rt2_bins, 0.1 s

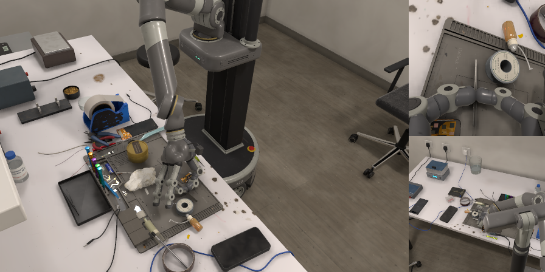R 522 565 18, 14 57 -81, 95 15 27, 0, tips 0 -13 158, 30 103 173, 0 7 159, -30 103 173. Camera 913 1159 905, -45 -59 -67, -82 57 5

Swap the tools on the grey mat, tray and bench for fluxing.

0 128 128 127 128 128 128 255 128 128 128 128 128 128 128 128 128 128 128 128
